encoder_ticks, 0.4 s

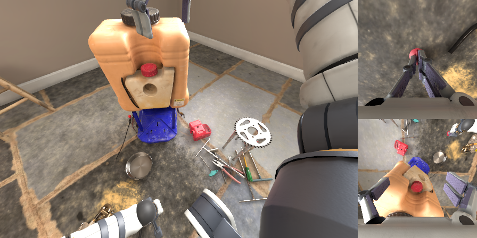R joints 170 50 89 87 -69 -114 42, 502 -285 641, 0 0 -100, 0 100 0, 120. L joints 98 7 51 83 45 52 -88, 301 37 30, 0 1 -100, 27 96 0, 4. Torso joints 20. Camera 234 -52 746, 42 -42 -81, -71 -70 0
3981,2619,3063,3043,1260,748,2523,120,3162,2124,2631,2992,2556,2644,1043,4,20

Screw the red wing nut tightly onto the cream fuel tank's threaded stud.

3980,2619,3063,3044,1260,749,2523,120,3235,2169,2631,3178,2453,2714,1073,0,21
